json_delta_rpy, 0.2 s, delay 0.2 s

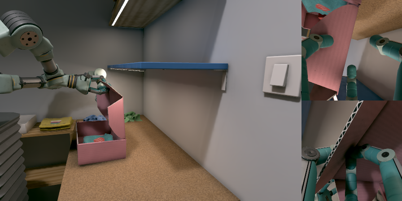R 593 170 280, 96 16 -23, -23 -4 -97, 2, tips 0 -16 144, 5 2 140, -6 2 140. L 597 319 187, 23 -75 -62, 56 62 -54, 65, tips 0 40 146, 35 -21 146, -35 -21 147. Base. Camera 584 -784 385, 23 96 -17, 97 -23 1

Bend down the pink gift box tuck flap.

{"right": {"position": {"x": -0.4, "y": 0.1, "z": -1.8}, "rotation": {"roll": 0.2, "pitch": -0.1, "yaw": -0.1}}}
